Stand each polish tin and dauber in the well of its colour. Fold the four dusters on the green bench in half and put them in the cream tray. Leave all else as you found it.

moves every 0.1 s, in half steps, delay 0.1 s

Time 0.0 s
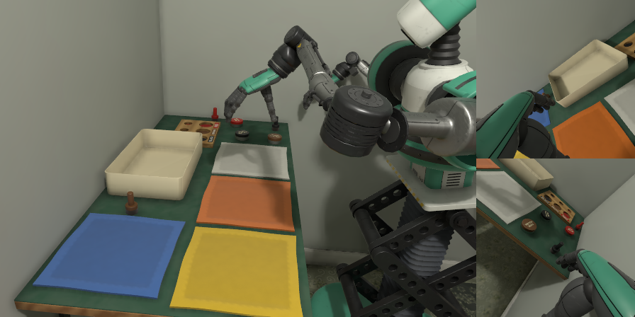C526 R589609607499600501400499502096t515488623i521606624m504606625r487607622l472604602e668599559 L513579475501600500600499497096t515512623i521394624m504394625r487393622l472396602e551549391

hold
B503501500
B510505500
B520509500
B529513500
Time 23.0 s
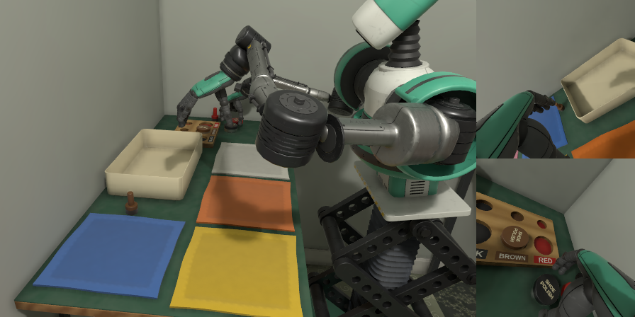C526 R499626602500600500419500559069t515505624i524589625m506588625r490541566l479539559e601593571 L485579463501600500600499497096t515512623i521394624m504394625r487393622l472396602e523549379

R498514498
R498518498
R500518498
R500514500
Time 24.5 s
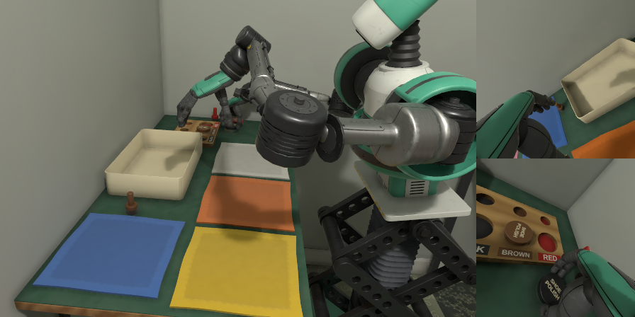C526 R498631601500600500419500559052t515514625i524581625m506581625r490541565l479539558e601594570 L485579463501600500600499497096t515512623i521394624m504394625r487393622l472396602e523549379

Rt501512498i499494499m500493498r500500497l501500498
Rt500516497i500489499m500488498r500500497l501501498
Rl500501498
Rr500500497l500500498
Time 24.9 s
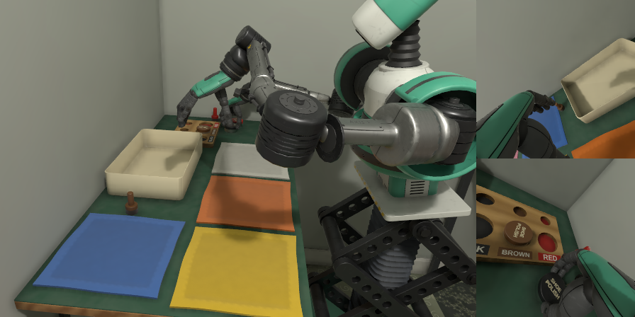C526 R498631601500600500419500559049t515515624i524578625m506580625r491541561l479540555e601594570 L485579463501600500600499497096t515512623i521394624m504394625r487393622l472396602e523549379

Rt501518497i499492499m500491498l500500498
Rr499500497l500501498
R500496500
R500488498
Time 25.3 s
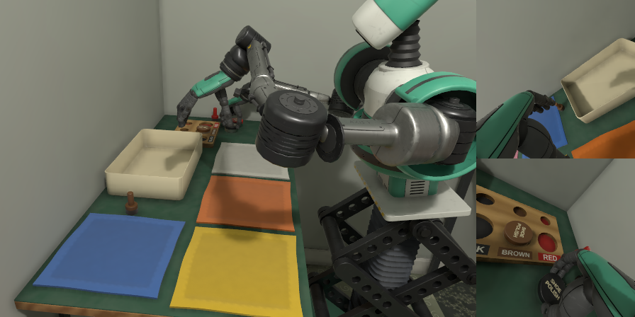C526 R498631601500600500419500559049t515515624i524578625m506579625r490540558l479541552e601594570 L485579463501600500600499497096t515512623i521394624m504394625r487393622l472396602e523549379

R500474498500498498500r500501499l500501498
R500460498
R495450491500496500500
R487446478500494500500r500501499
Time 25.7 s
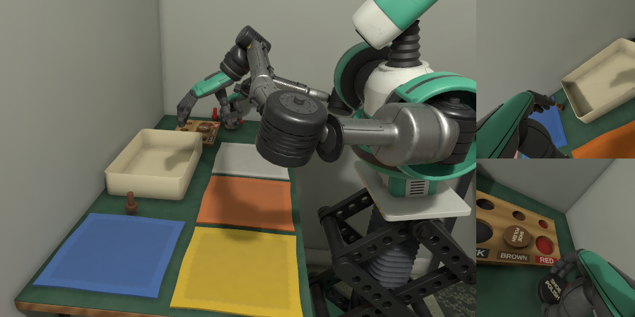C526 R498624600500600500418500557049t515515624i524578625m506579625r490541557l478542551e600592572 L485579463501600500600499497096t515512623i521394624m504394625r487393622l472396602e523549379

R475456466500490500500
R464474456500488500500
R457488451500486500500
R455494449500486500500e470478512
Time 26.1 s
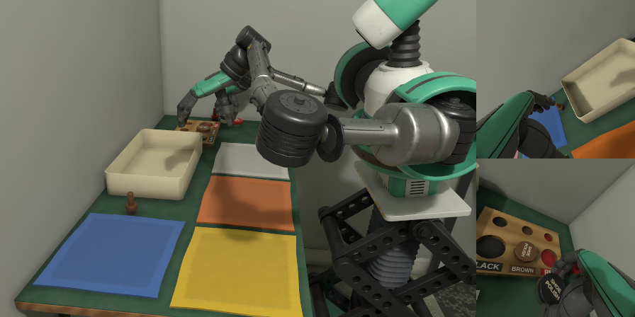C526 R491618592501600500414500551049t515515624i524578625m506579625r490542556l478542550e595588574 L485579463501600500600499497096t515512623i521394624m504394625r487393622l472396602e523549379

R455496449500486500500
R455496449500486500500
R455496449500486502500
R455498447500486502500
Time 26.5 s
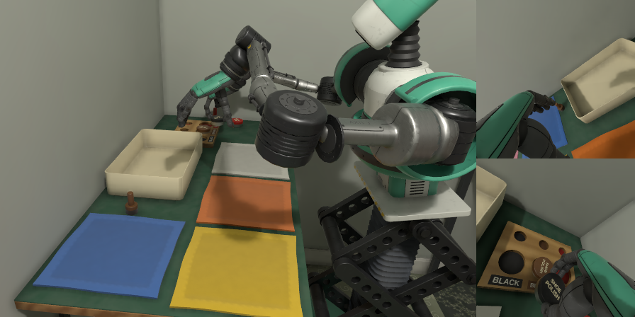C526 R482617582501600501409501542049t515515624i524578625m506579625r490542556l478542550e588585575 L485579463501600499600499497096t515512623i521394624m504394625r487393622l472396602e523549379

R455502447500488500500
R455506451500488500500
R458516455500490502500
R463524464500492502500
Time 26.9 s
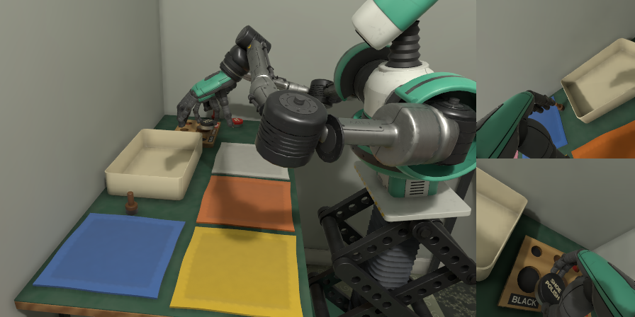C526 R473619572501600500406501534049t515515624i524578625m506579625r490542556l478542550e579589572 L484579463501600499600499497096t515512623i521394624m504394625r487393622l472396602e523549379

R474524474500494500500
R484518485
R491510493t502518497r500501500
hold
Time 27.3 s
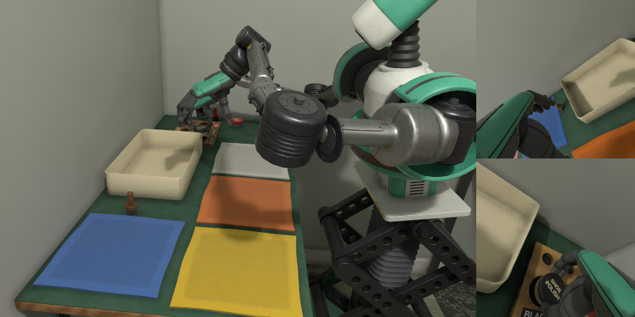C526 R469623568501600500405501532049t515515624i524578625m506579625r490542556l478542550e575591569 L484579463501600500600499497096t515512623i521394624m504394625r487393622l472396602e523549379

R500500498
hold
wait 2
R500500500500500502500
R500502498
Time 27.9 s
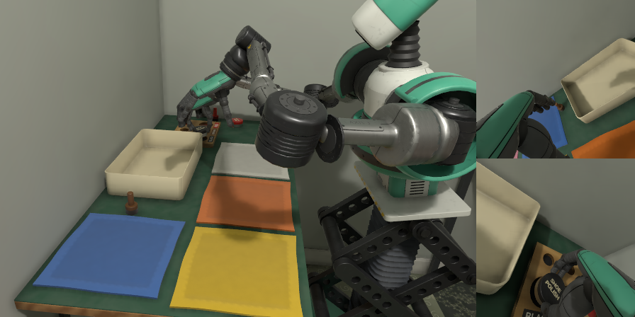C526 R469623568501600500405501532049t516515624i524578625m506579625r490543556l478542550e575592569 L485579463501600500600499497096t515512623i521394624m504394625r487393622l472396602e523549379

R502506498
R502508498
R500510500
R500510500
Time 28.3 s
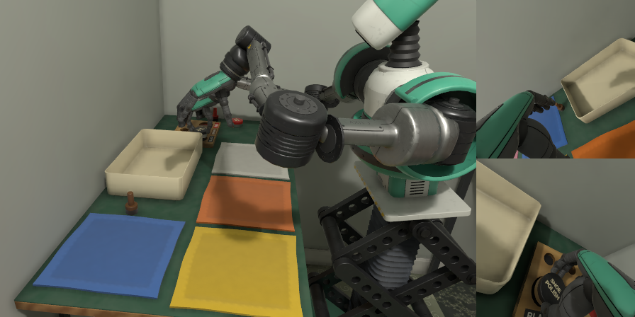C526 R469625567500600500405500532049t516515624i524578625m506579625r490543556l478542550e575592569 L485579463501600500600499497096t515512623i521394624m504394625r487393622l472396602e523549379

R500512500
R502512500
R500512498
R500510498
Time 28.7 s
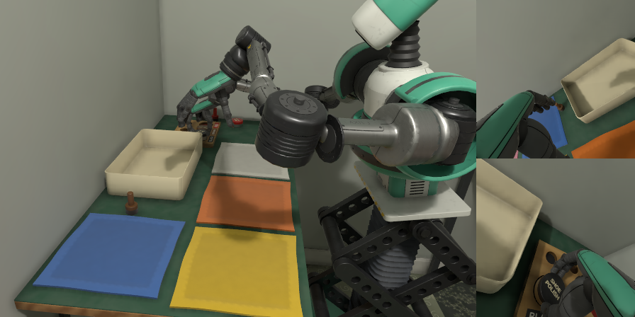C526 R469628568500600500405500532049t516515624i524578625m506579625r490543556l478542550e576593568 L484579463501600500600499497096t515512623i521394624m504394625r487393622l472396602e523549379

R500508498
R502506500
hold
R500502500
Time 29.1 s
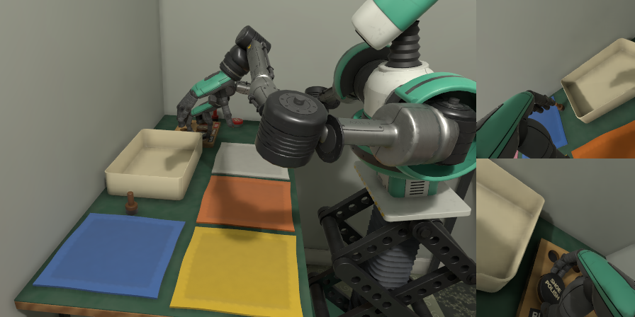C526 R469629567500600500405500532049t516515624i524578625m506579625r490543556l478542550e576593568 L485579463501600500600499497096t515512623i521394624m504394625r487393622l472396602e523549379

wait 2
Rt501513499i499494500m500493499
Rt500505500i500498500m500498500
Rt500499500i500501500m500501500
Rt500499500m500501500
Rt500499500i500502500m500502500
Rt500498500i500503500m500502500
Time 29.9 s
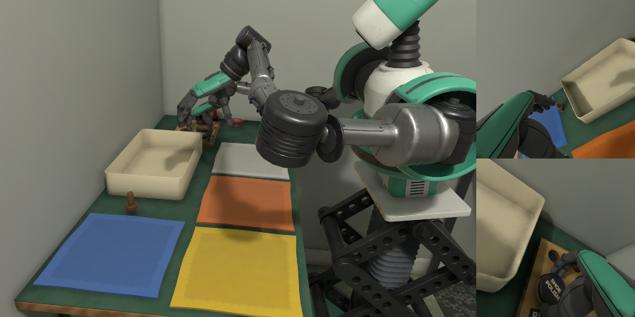C526 R469630567500600500405500532053t516512624i524580625m506581625r490543556l478542550e576593568 L485579463501600500600499497096t515512623i521394624m504394625r487393622l472396602e523549379

Rt500495500i500506500m500505500r500499501l500499501
Rt500492500i500508500m500508500r500498504l501497503
Rm500506500l500499504
Rr500499507l501498504
